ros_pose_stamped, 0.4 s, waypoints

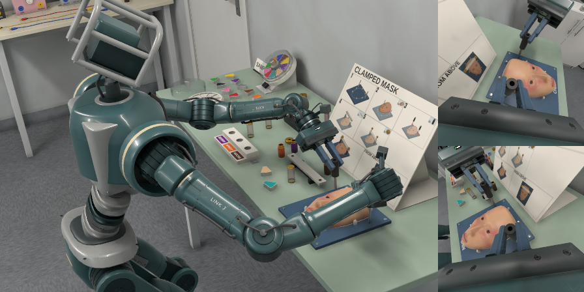R 531 -397 109, 36 71 -61, 90 -44 2, 20. L 547 -227 109, 7 -79 -61, -100 -7 -2, 21. Base. Camera -358 -1494 1024, 36 81 -47, 89 -45 -11
right_pose: {position: {x: 0.5312, y: -0.3970, z: 0.1090}, orientation: {x: -0.757, y: -0.480, z: -0.380, w: 0.228}}
right_gripper: {position: 0.0197}
left_pose: {position: {x: 0.5468, y: -0.2275, z: 0.1085}, orientation: {x: 0.654, y: -0.614, z: 0.329, w: 0.296}}
left_gripper: {position: 0.0209}
base: {forward: 0.0000, left: 0.0000, turn_left: 0.000}

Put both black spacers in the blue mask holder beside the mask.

right_pose: {position: {x: 0.5318, y: -0.3959, z: 0.0616}, orientation: {x: -0.760, y: -0.480, z: -0.372, w: 0.232}}
right_gripper: {position: 0.0000}
left_pose: {position: {x: 0.5466, y: -0.2285, z: 0.0564}, orientation: {x: 0.659, y: -0.614, z: 0.318, w: 0.295}}
left_gripper: {position: 0.0000}
base: {forward: 0.0000, left: 0.0001, turn_left: 0.000}
